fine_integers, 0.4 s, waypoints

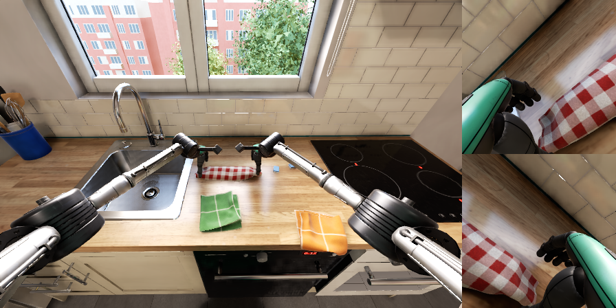R 653 -109 209, 3 0 -100, 100 6 3, 76, tips 15 1 124, 21 92 126, 4 93 125, -12 93 122, -28 94 107. L 646 124 206, 1 1 -100, -99 10 -1, 84, tips 15 3 125, 21 -96 125, 4 -96 125, -13 -96 122, -28 -95 107. Base. Head 0 39. Camera 89 0 732, 77 0 -63, 0 -100 0
65302,-10936,20936,21369,22767,301,7610,1485,137,12414,2097,9245,12551,376,9251,12543,-1233,9291,12178,-2779,9449,10726,64591,12396,20629,-21010,23222,-2,8364,1489,276,12465,2117,-9566,12547,430,-9610,12548,-1282,-9645,12189,-2776,-9525,10692,0,0,0,6,6798

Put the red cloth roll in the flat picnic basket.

65346,-10944,16985,21424,22760,350,7598,1488,110,12412,2093,9263,12549,380,9270,12544,-1228,9309,12177,-2772,9418,10755,64677,12379,16702,-21001,23178,-38,8367,1498,267,12468,2111,-9563,12543,435,-9630,12548,-1277,-9664,12187,-2800,-9700,10664,1,10,0,31,6812
